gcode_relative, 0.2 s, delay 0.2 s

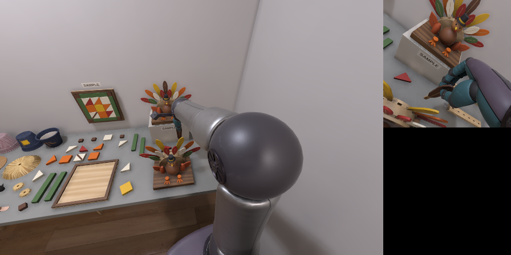R 558 3 218, 9 -4 -100, 98 -16 9, 0, tips 15 38 124, 24 52 125, 7 52 125, -10 42 56, -22 42 51. Base. Head -20 40. Camera 22 125 681, 72 -26 -64, -34 -94 0

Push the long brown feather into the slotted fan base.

G91 G1 X-3.4 Y6.9 Z-10.5 A-0.6 B0.1 C-0.1 S0.0
